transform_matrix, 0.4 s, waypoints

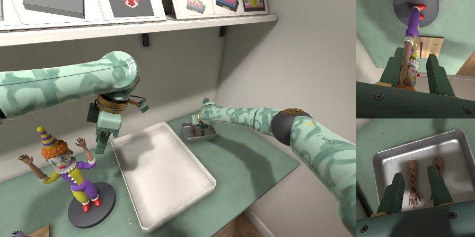R 709 -383 71, 61 -14 -78, -24 -97 -2, 34. L 518 45 285, 1 46 -89, -100 5 1, 34. Base. Camera 161 -35 600, 73 -31 -61, -39 -92 0
right matrix: 0.758 -0.240 0.606 0.709 -0.198 -0.971 -0.138 -0.383 0.622 -0.016 -0.783 0.071; gripper: 0.034
left matrix: -0.045 -0.999 0.012 0.518 -0.888 0.045 0.457 0.045 -0.457 0.010 -0.889 0.285; gripper: 0.034
base: 0.000 0.000 0.000

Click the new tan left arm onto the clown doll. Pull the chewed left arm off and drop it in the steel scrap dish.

right matrix: 0.758 -0.241 0.606 0.701 -0.198 -0.971 -0.138 -0.381 0.621 -0.015 -0.783 0.118
left matrix: -0.045 -0.999 0.016 0.443 -0.888 0.047 0.458 0.078 -0.458 0.007 -0.889 0.299; gripper: 0.045
